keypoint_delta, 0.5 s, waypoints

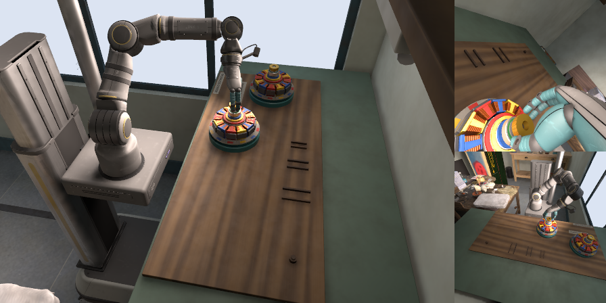R 24 620 856, 0 100 0, -3 0 -100, 37, tips 13 14 104, 20 64 105, 6 63 106. Base. Camera 765, 0 69 72, 100 0 0

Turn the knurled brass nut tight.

R501501500448500460550500541t499500500i500500500m500500500 B500500500
